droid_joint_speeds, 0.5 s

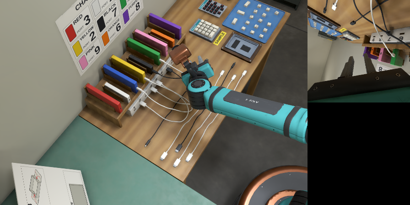R joints 6 -4 118 -78 48 72, 688 -227 157, 47 -78 -42, 64 62 -45, 30. Camera 380 472 1199, 30 -39 -87, -86 -51 -6

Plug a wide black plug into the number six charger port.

[0.26, 0.06, -0.12, 0.54, -0.20, 0.05, 0.73]
